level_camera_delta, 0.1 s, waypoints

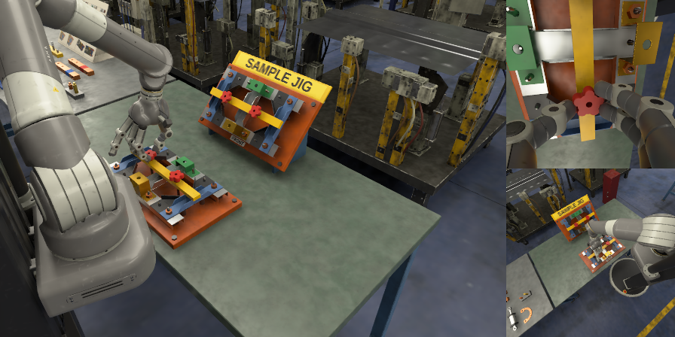R -317 691 1013, -20 98 -7, -75 -20 -63, 29, tips 0 -31 176, 30 13 178, 0 21 177, -30 94 177. Base. Camera 812, 1 60 80, 100 -1 0

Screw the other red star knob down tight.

R500500499500500500527t500486500i500524499m500514500r500518491 B500500500
